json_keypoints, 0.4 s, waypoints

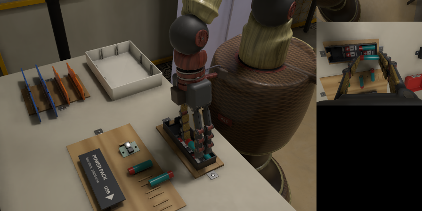R 504 108 73, 3 17 -98, 26 95 18, 64. Camera 951 455 650, -53 -56 -64, -73 69 -1
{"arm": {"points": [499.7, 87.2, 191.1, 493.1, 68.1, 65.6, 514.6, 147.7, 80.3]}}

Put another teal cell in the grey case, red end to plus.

{"arm": {"points": [495.9, 87.2, 176.7, 491.3, 73.4, 52.0, 509.6, 143.8, 65.5]}}
